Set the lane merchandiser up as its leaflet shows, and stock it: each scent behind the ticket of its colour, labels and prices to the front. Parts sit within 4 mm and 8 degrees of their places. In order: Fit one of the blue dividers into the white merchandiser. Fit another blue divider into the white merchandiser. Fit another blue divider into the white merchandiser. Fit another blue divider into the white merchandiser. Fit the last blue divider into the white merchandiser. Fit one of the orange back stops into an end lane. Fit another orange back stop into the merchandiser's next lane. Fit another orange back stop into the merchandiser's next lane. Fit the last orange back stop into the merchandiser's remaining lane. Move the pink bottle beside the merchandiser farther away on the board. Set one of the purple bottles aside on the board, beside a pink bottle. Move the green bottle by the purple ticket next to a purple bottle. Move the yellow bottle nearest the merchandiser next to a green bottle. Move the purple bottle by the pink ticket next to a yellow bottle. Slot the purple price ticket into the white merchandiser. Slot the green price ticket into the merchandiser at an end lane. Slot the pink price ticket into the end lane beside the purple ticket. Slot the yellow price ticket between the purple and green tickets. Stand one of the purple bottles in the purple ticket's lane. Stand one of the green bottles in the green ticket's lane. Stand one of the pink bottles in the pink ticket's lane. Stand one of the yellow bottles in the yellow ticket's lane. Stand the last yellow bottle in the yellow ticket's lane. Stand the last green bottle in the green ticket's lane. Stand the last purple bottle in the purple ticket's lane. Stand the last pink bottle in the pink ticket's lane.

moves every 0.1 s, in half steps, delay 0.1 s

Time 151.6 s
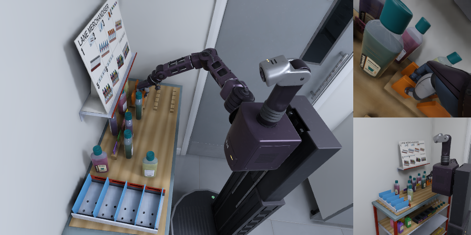C547 R478718489499600500400499508006t513529604i520548605m505548605r492533553l482533549e559643480

Rt504527487r500500498l500500498
Rr500500498l500500498
hold
R503496500t505527487r500500498l500500498
R501494498
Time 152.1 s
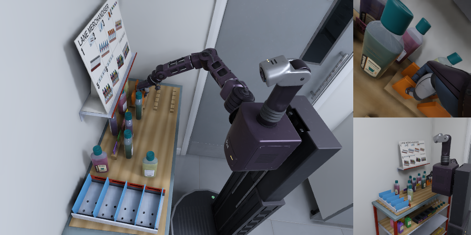C547 R478718489500600500400500508006t511529604i514548605m500547605r492533550l482533546e559643480

R500490497
R500484497i503483492r500501498l500501498
R501478498
R501476498
R501474498t504527487r500501499l500501499
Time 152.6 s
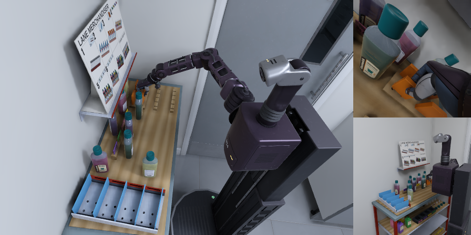C547 R477715489499600500400499508005t512529604i513548605m501546604r492534548l482534543e561642481

R503480497
R501484496t500527488i503482492m504490495
R501490496
R503492497t499527487r499501500
R503496497i499485493
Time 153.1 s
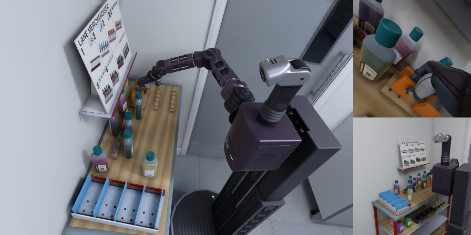C547 R478711489499600500400499508006t510528604i519546605m507548605r492535547l482535543e562642481

Rt503528487i499488495m497487493
Rt507527488m496485492
Rt510526488i499491496m496484490
hold
Rt509523491i498494498m498487493
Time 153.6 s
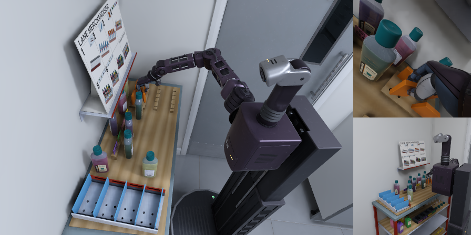C547 R478711489500600500400499508005t507529603i519544604m506549605r491536547l481535543e563642481

Rt509519493i499494498m499489495
Rt508517494i499494497m499490495
Rt505515495i498493497
Rt504514496m499491496
Rt503513496m499492496
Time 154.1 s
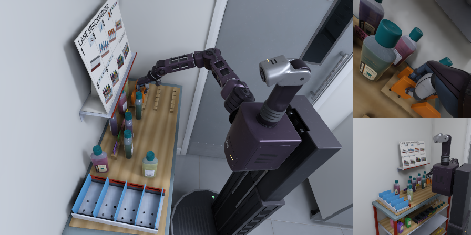C547 R478711489500600500400500508007t512528604i520547605m505548605r491536547l481535543e563642481

Ri499493497m500494497
R500496497t502513496
R500488497
R501478496i498494498
R501466496t502512496
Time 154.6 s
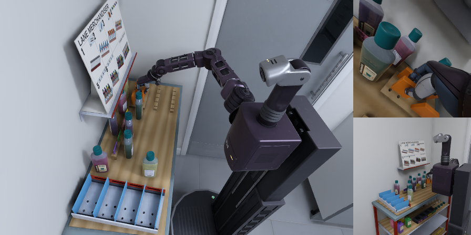C547 R478709489500600500400500508007t512527605i521547605m505548605r491536547l481535543e563642481

R504454495
R509444495499500502500
R516432493497500503500
R523422491496500505500
R527414483498498506500
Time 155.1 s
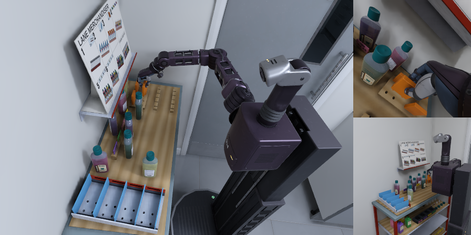C547 R481693488497600499400497508007t513527604i520548605m505548605r491536547l481535543e571643482

R527414468496494505500
R521426447497488503500
R512438426499482502500
R503452414499478502500
R498464408498476499500t502512496i499493497m499495498
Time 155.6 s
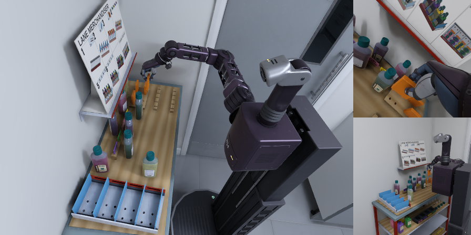C547 R485675473494600497400494496007t513528604i520548605m505548605r491536547l481535543e576644483

R497470407498476499500
R497472404498474499500
R498476405500474500500
R498480408500474500500
R498484408498474499500
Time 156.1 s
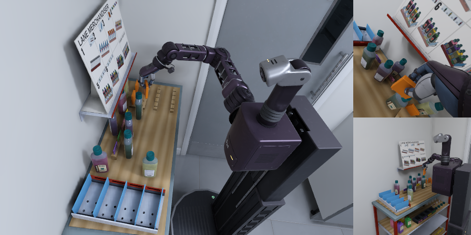C547 R485668449495600496404494474007t513527604i520547605m505548605r491536547l481535543e569640482

R498486405498474499500m500496498
R502490403500474500500
R502494403500474500500
R504496402499474502500e456476484
R502496403499474502500
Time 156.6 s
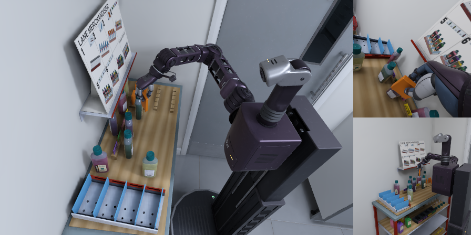C547 R485666424497600494413494451007t513528604i520547605m505548605r491536547l481535543e557635479

R502496403500474500500
R501500402498474499500
R500498399498474499500
R502498398500474500500
R502500400499474502500
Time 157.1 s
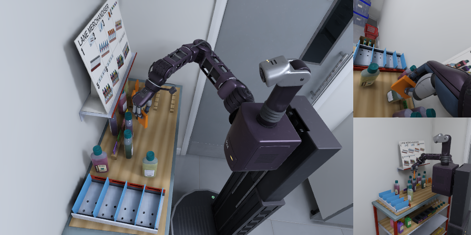C547 R485665398499600494427495432007t513528604i520547605m505548605r491536547l481535543e540628471

R505502403499474502500
R507500404500474500500e441480449
R506502401498474499500e441480443
R508506403498474499500e443486440
R512510404499474502500
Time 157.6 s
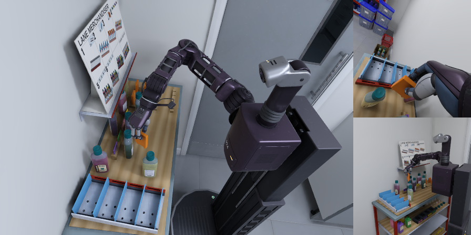C547 R486666372501600494446495416007t513528604i520547605m505548605r491536547l481535543e523623456

R513516406499476502500
R514520408499476502500
R517524410499478502500
R523530413500480500500e461506431
R528536416500480500500e466510431
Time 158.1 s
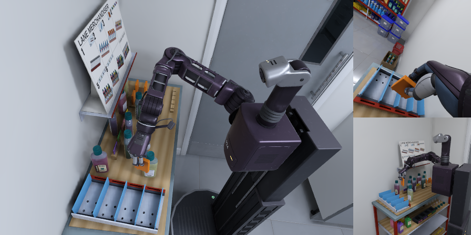C547 R490673348502600494465495406007t513528604i520547605m505548605r491536547l481535543e510624437

R529540421499482502500e471518432
R527550426499484502500e473528436
R526562434500484500500e476534438
R521574450500488500500e482544449
R513584469499494502500e488550467
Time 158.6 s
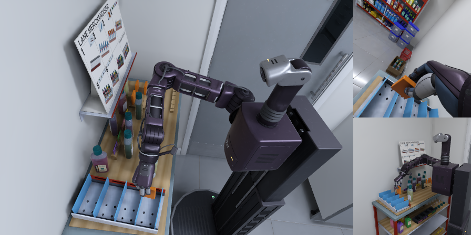C547 R497688329503600494479495402007t513528604i520547605m505548605r491536547l481535543e503632420

R507584485499496502500
R505574494
R504564498
R501552498
R503538497
